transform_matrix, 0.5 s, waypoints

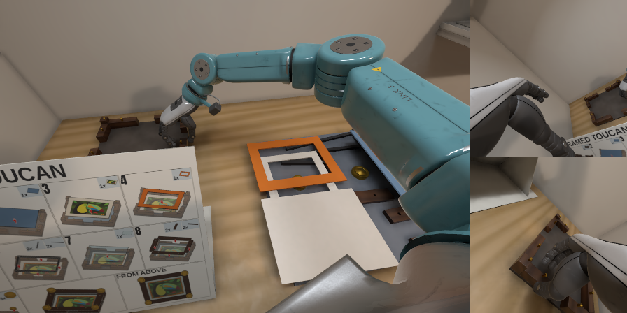R 620 -90 57, 0 0 -100, 31 95 0, 36, tips 15 21 124, 24 72 126, 6 72 125. L 387 190 483, 31 0 -95, -95 0 -31, 96, tips 15 12 123, 21 -106 124, 4 -106 125. Base. Head -28 49. Camera 180 -37 458, 58 -31 -75, -47 -88 0
right matrix: -0.949 0.314 -0.002 0.620 0.314 0.949 -0.003 -0.090 0.001 -0.003 -1.000 0.057; gripper: 0.036; thumb: 0.015 0.021 0.124; index: 0.024 0.072 0.126; middle: 0.006 0.072 0.125
left matrix: -0.002 -0.952 0.307 0.387 -1.000 0.004 0.004 0.190 -0.004 -0.307 -0.952 0.483; gripper: 0.096; thumb: 0.015 0.012 0.123; index: 0.021 -0.106 0.124; middle: 0.004 -0.106 0.125
base: 0.000 0.000 0.000
head: -0.487 0.855

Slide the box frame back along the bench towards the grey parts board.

right matrix: -0.950 0.314 -0.002 0.621 0.314 0.950 -0.005 -0.089 0.000 -0.005 -1.000 0.034; gripper: 0.035; index: 0.024 0.071 0.125
left matrix: 0.005 -0.953 0.303 0.387 -1.000 -0.005 0.001 0.190 0.000 -0.303 -0.953 0.483
base: -0.001 -0.001 -0.001
